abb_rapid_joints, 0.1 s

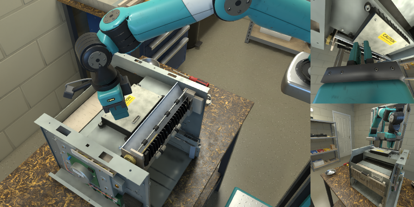R joints -42 57 59 -17 75 12, 627 302 376, -21 -9 -97, 71 -70 -9, 12. Torso joints 904. Camera 278 664 941, 38 -57 -73, -83 -55 0
MoveAbsJ [-41.8,57.0,59.4,-16.7,75.4,11.7], vmax, fine, tool0;
g_MoveTo 12.0;
Set_torso [903.6];

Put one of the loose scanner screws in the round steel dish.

MoveAbsJ [-45.2,62.4,52.0,-19.3,77.5,9.8], vmax, fine, tool0;
